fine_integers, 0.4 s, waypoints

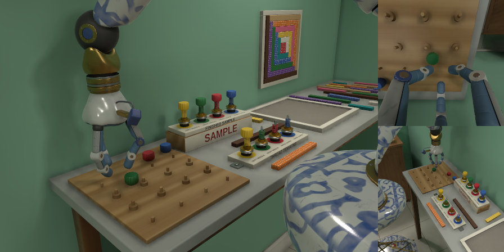R 486 291 49, 1 0 -100, 32 95 0, 35, tips 0 -26 147, 22 12 147, -22 13 147. Base. Camera -80 468 314, 80 -51 -32, -54 -84 -4
48596,29103,4944,5158,30920,-32,3489,0,-2552,14694,2222,1237,14666,-2194,1277,14653,0,0,0

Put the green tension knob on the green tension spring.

46137,26675,4922,-208,31372,-134,3529,0,-2630,14618,2290,1253,14697,-2189,1265,14658,-5,-7,-1
